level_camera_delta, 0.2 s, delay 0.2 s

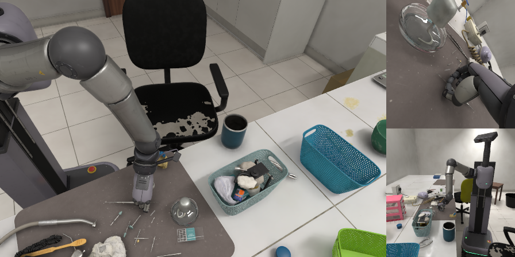R -106 702 329, -6 100 1, -8 0 -100, 0, tips 14 32 90, 16 44 92, 5 37 55, -8 34 49. Camera 703, 3 74 67, 100 -4 0

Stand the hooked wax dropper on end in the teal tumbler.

R500470500500500501501t501503499i500497498r500500500
